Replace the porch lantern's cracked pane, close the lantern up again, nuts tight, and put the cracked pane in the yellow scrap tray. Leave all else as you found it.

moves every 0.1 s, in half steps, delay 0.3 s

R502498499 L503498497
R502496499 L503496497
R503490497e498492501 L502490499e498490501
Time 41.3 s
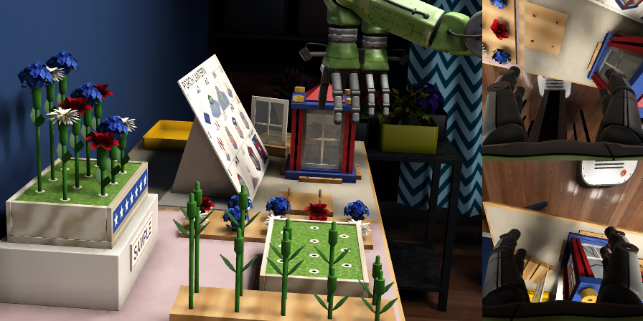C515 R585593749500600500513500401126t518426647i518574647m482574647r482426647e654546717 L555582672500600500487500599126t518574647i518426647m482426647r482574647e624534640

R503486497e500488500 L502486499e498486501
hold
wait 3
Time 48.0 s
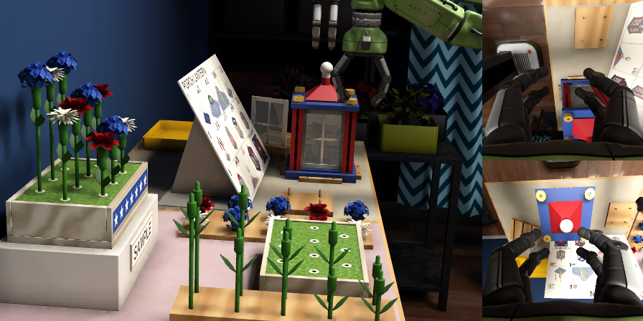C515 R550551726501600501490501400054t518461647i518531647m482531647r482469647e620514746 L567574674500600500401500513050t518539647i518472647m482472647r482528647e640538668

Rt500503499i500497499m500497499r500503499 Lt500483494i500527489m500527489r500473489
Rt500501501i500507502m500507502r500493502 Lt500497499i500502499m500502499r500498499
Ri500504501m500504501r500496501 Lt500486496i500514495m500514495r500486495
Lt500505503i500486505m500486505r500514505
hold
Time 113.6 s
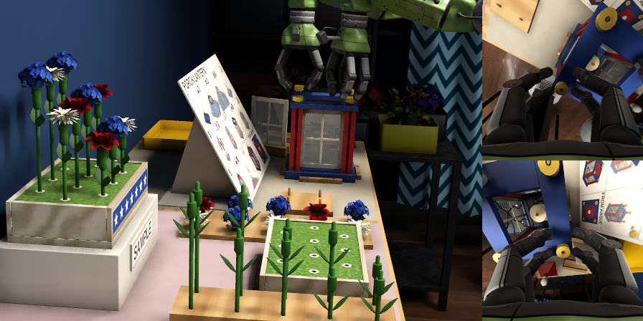C515 R538579736499600493403501524027t519478646i518521647m482523646r482478646e615527752 L563578706493600497469500595030t518523647i518477647m482477647r482523646e638528679

Rt500504500m500496500 L504498500501502502500t500496500i500505500m500506500r500495500
Rt500501500i500496499m500496499r500503499 Lt500499499i500502500m500502499r500498500
R503498501t500503499i500492497m500492497r500508497 L503500501t500496498i500505498m500506497r500495498
R503498501500492500500t500506497i500488495m500487495r500513495 L502500499500490500500t500493497i500509496m500511495r500490496
R510498501500452500500r500513495 L503498493500452500500t500492497i500511496m500514495r500488495
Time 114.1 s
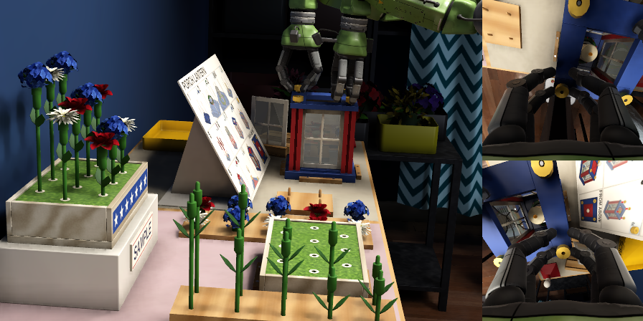C515 R538580736498600493403500526014t519485646i518515647m482519647r482483647e615528753 L562579707493600499494500600017t518516647i518482647m482481647r482519647e638529679

R517496501500408500500 L507498489500410500500i500508497r500488496
R519496505500388500500i500498499 L510498487500388500500
R519498507500384500500 L513498487500384500500
R517496508500384500500 L515498491500384500500
R515496512500384500500 L517498494500384500500
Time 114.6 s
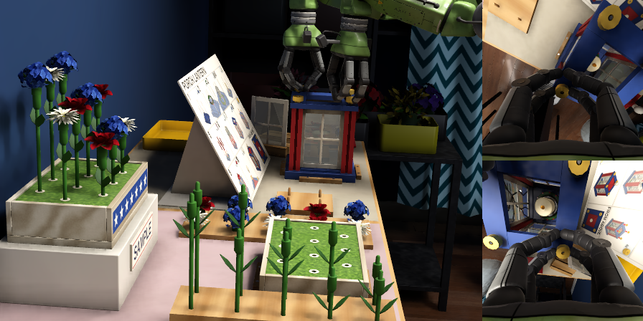C515 R540580736502600493402500481000t519490644i518504642m482518646r482483646e615527753 L563579705494600496451500587000t518508643i518493642m482482646r482517646e638530679

R511498514500384500500 L518498498500384500500
R509498515501384502500 L518498503500384500500
R505496516501384502500 L518498506500384500500e492504502
R501496516502384499500 L517498508500386500500
R498498515500384500500 L516498511502386499500
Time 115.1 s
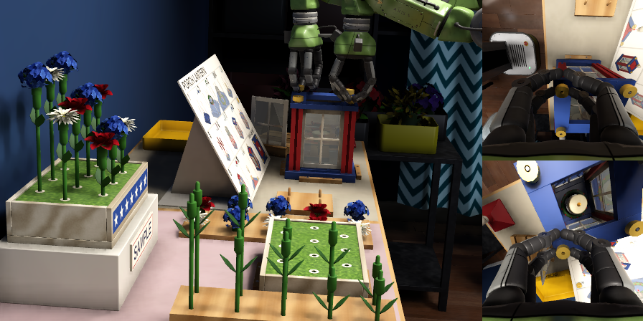C515 R544580739507600499481500402000t519490644i518504642m482518646r482483646e616520753 L567579703501600493401500487000t518508643i518493642m482482646r482517646e637535679

R495498515500384500500 L513498513502384499500
R493496511500384500500e497548499 L509498515500384500500e498482501
R491496508500384500500e494558499 L506498517500384500500e502468499
R490498506500384500500 L504498518500384500500e497488499
R488498503500384500500 L499498517501384502500e494506501
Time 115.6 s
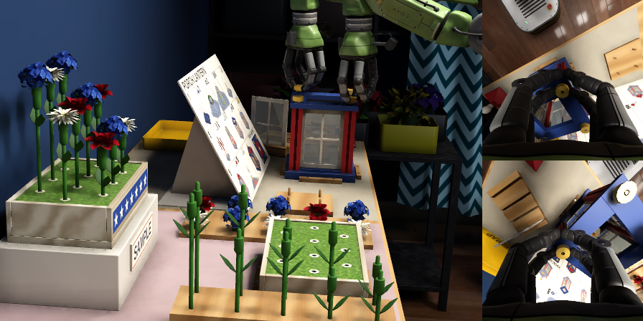C515 R542579744505600506578500437000t519490644i518504642m482518646r482483646e616520753 L571579706507600497464500407000t518508643i518493642m482483646r482517646e637536680

R487498498498384501500 L496498517501384502500e494516501
R488498496498384501500 L492498514503384501500e492516502
R490498495500384500500 L490498511503386501500
R489496490501384502500 L489498509500386500500
R494498487500384500500 L487498506500384500500
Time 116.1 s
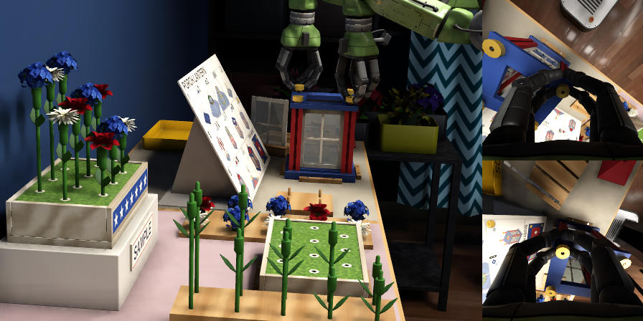C515 R538580744498600506596500529000t519490644i518504642m482517646r482483647e616521753 L570579710506600504558500418000t518508643i518493642m482483646r482518646e637536680

R497498488500392500500e498504501 L488498503501392502500e492516502
R499498491498432501500t500497501i500504501m500493497r500508497 L494498501501432502500t500503501i500497501m500508497r500492497
R502498496498474501500t500492502i500512503m500500499r500500499 L500498500500476500500t500510502i500489503m500500499r500499499
Rt500488503i500518504m500505501r500495500 L503498501500496500500t500514503i500485504m500494500r500504500
Rt500490502m500505501r500494500 Lt500512502i500487503m500494500r500505500
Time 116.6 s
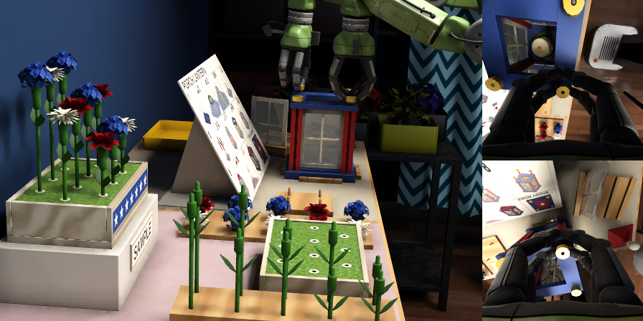C515 R535579741494600502526500596000t519490644i518504642m482517646r482483647e616519753 L566579712499600507600500505000t518508643i518493642m482484646r482518646e635542680

Rm500505501r500494500 Lm500494501r500505501
Rm500502500r500497500 Lm500497501r500502501
R503498501500502500500 L503498498500502500500m500499500
R504490502500512500500r500501500 L504492500500510500500
R505484504503528501500 L506486499500526500500
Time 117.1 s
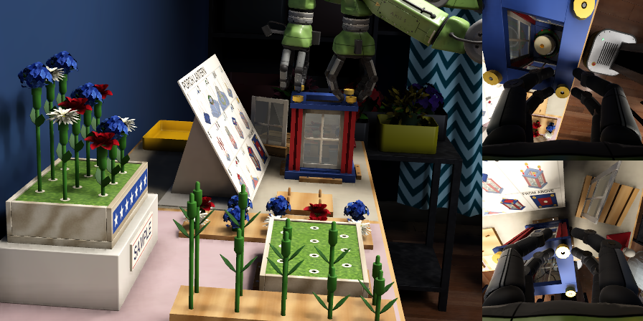C515 R535579741493600501521500598028t519477646i518522646m482523647r482477646e616520753 L566579712499600507600500510028t518523646i518478646m482477647r482523647e635542680

R508488509503560501500 L511488498500560500500
R512494512500592500500 L517494497500592500500
R513498510500606500500 L517498494500606500500
R515498509500608500500 L515498491500610500500
R516498507500610500500 L513500490500610500500
